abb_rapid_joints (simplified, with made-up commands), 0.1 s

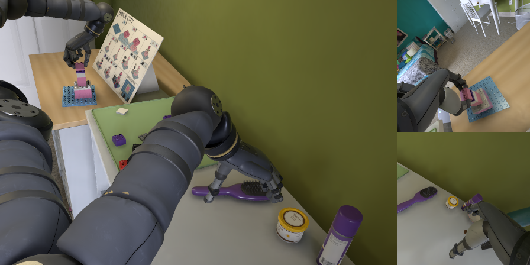R joints 66 109 -56 135 -108 73 -119, 370 -450 1050, 0 0 -100, 88 -48 0, 96, tips 15 -12 123, 21 106 124, 4 106 125, -13 107 122, -28 104 102. L joints 96 43 -114 53 96 -113 162, 536 474 937, 0 -1 -100, 92 -39 0, 25, tips 14 -26 124, 23 -65 125, 6 -67 125, -10 -43 56, -22 -42 51. Torso joints 676. Base. Camera -37 -701 1492, 62 56 -56, 71 -70 9
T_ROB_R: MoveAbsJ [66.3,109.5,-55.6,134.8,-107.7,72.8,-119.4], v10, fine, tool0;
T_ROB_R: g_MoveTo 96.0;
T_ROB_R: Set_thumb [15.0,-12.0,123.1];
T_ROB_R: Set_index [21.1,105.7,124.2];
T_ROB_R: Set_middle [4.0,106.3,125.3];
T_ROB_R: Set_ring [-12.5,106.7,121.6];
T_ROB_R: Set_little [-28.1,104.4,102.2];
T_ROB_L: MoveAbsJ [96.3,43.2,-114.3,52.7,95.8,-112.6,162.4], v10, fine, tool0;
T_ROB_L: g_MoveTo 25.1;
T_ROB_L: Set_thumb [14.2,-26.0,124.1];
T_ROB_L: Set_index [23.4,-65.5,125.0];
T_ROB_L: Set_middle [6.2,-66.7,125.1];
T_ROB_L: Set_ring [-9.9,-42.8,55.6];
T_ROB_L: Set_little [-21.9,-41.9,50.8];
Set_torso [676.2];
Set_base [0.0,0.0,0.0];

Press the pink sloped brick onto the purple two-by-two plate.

T_ROB_R: MoveAbsJ [66.2,109.3,-55.5,134.7,-107.8,73.0,-119.3], v10, fine, tool0;
T_ROB_L: MoveAbsJ [95.7,42.7,-114.1,51.6,96.2,-112.7,162.5], v50, fine, tool0;
T_ROB_L: g_MoveTo 9.6;
T_ROB_L: Set_thumb [20.4,-66.0,106.1];
T_ROB_L: Set_index [20.8,-45.7,118.2];
T_ROB_L: Set_middle [4.8,-47.3,116.7];
T_ROB_L: Set_ring [-10.0,-42.6,55.7];
T_ROB_L: Set_little [-21.5,-41.9,50.8];
